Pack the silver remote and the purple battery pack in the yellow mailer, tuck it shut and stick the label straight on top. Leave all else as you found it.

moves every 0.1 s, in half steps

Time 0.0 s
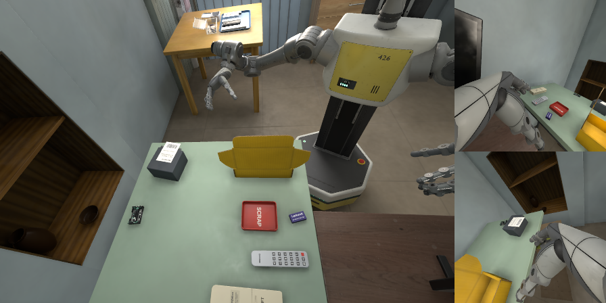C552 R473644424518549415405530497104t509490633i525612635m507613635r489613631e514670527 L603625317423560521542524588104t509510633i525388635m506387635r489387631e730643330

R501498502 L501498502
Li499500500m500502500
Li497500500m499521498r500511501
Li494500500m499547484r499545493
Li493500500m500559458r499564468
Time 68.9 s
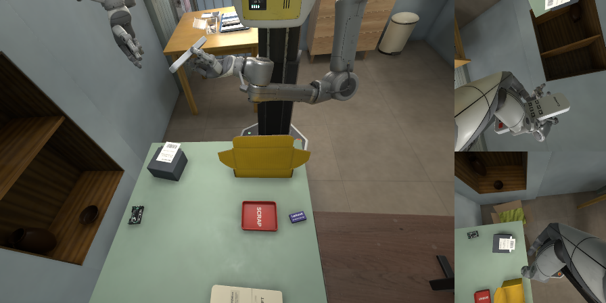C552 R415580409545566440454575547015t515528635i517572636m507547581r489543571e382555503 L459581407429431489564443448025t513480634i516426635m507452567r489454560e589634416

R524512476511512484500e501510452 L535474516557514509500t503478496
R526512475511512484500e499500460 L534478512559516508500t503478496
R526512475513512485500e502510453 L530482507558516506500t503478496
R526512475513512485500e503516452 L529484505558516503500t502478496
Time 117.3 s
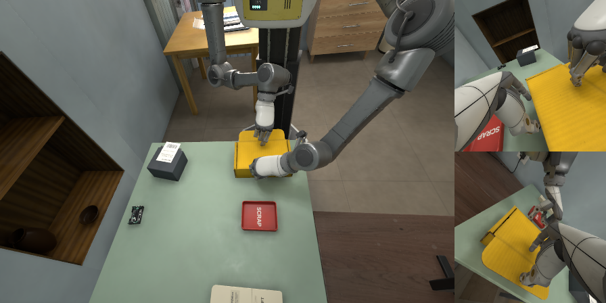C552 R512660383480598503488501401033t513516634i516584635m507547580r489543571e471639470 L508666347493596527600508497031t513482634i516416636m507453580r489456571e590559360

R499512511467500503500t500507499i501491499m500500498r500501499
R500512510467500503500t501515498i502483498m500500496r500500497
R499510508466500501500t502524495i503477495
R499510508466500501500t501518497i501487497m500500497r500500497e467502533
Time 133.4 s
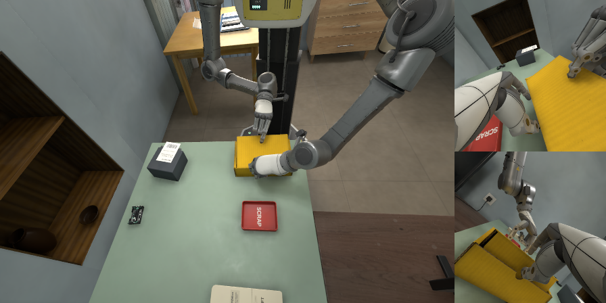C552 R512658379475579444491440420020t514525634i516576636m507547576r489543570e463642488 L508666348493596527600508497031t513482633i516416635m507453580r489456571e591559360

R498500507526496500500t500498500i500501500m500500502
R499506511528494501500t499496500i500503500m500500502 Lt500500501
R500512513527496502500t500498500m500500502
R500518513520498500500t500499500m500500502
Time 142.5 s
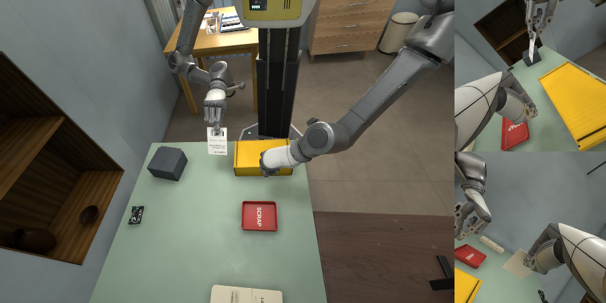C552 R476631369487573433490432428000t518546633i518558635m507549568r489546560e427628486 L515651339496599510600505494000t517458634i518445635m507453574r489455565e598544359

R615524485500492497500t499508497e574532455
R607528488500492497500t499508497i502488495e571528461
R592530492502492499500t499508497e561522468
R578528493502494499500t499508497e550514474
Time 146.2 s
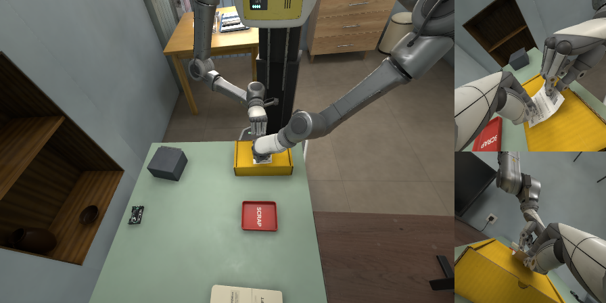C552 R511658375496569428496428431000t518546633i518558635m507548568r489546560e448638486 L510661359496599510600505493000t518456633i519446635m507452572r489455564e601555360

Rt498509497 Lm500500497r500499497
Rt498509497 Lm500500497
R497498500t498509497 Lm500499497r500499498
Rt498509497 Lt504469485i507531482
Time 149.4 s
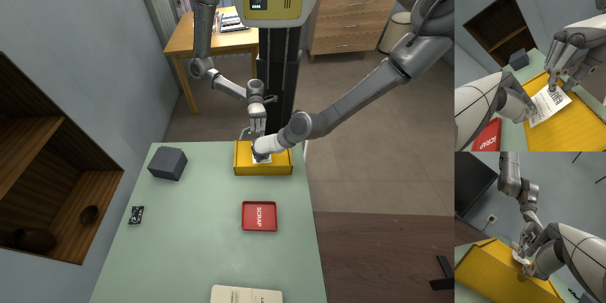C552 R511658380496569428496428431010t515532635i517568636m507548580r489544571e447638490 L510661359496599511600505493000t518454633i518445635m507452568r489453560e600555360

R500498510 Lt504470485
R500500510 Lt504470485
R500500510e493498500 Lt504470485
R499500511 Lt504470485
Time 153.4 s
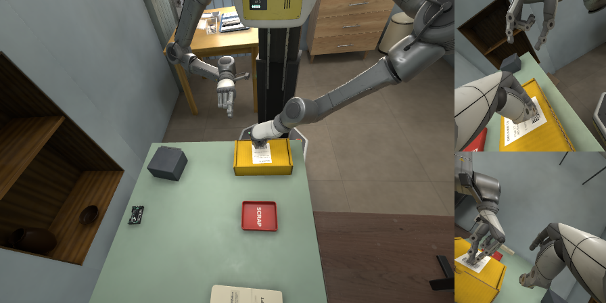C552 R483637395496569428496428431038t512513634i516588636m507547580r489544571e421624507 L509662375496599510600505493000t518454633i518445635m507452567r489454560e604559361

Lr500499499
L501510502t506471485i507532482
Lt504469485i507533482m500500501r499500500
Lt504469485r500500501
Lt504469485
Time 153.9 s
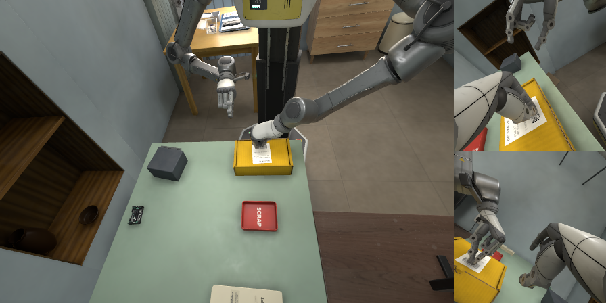C552 R483637395496569428496428431038t512513634i516588636m507547580r489544571e421624507 L509662375496599510600505493000t518454633i518445635m507451567r489453559e604559361

L501508502t504470485
L501496502t504470485r500501500
L501480502t504470485
L504452502t504470485
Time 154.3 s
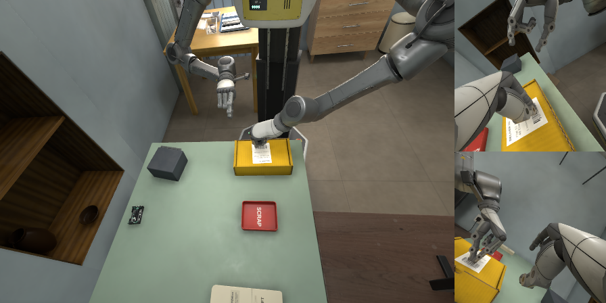C552 R483637395496570428496428431038t512513634i516588636m507547580r489544571e421624507 L509659375496599511600505493000t518454633i518445635m507451567r489453560e605558361

L514430505t504470485i507532482
L540428509t501484493i504518491m500501503r500501503
L565434513t497511500i500490500m500501506r500503507
L581440513t495528501i498467501m500503509r500502507
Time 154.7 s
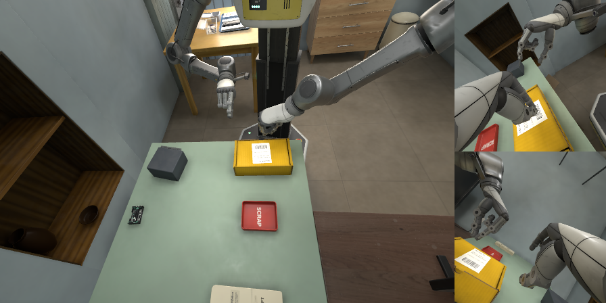C552 R483637395496569428496428431038t512513634i516588636m507547580r489544571e421624507 L520644377495599510600505494000t517458633i518442635m507452572r489456564e613544362

L584442514t495531502i498472501m500502509r500501506
L585442515t496524501i499475500m500501506r500500506
L579446515m500499504
L549464511
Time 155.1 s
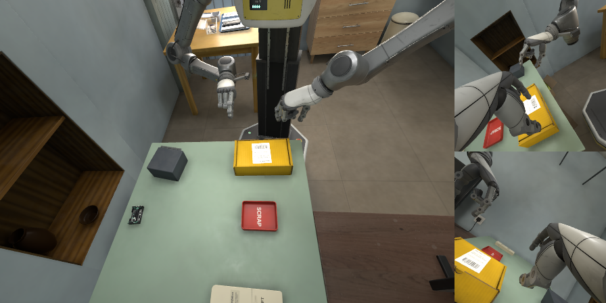C552 R484637395496569428496428431038t512513634i516588636m507547580r489544571e421624507 L537632379495599510600506494037t512486635i516412636m507453579r489456571e630530369

Lt500501499
L501500502
hold
hold
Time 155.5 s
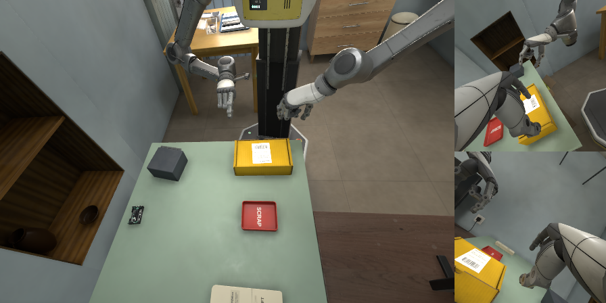C552 R483637395496570428496428431038t512513634i516588636m507547580r489544571e421624507 L537632379496599511600505494038t512487634i516411636m507453580r489456571e631528370

hold
hold
L502498503
hold
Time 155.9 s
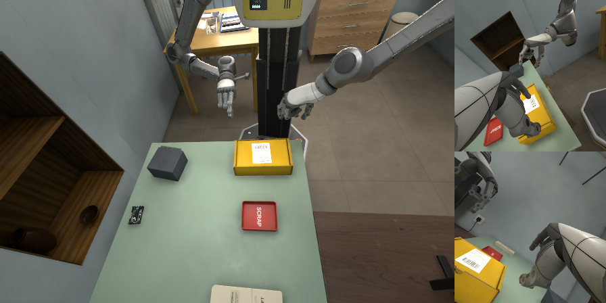C552 R483637395496569428496428431038t512513634i516588636m507547580r489544571e421624507 L538632380496599511600505493038t512487634i516411636m507453580r489456571e631528370

hold
hold
hold
hold
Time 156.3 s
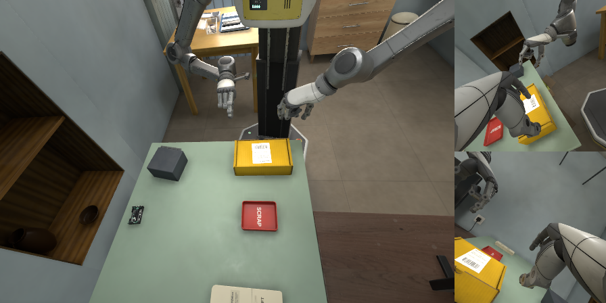C552 R483637395496569428496428431038t512513634i516588636m507547580r489544571e421624507 L538632380496599511600505493038t512487634i516411636m507453580r489456571e631528370

hold
hold
hold
hold
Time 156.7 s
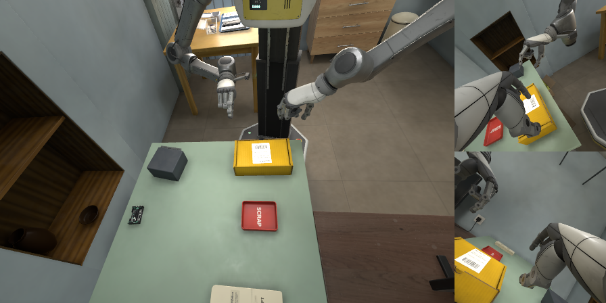C552 R483637395496569428496428431038t512513634i516588636m507547580r489544571e421624507 L538632380496599511600505493038t512487634i516411636m507453580r489456571e631528370

done
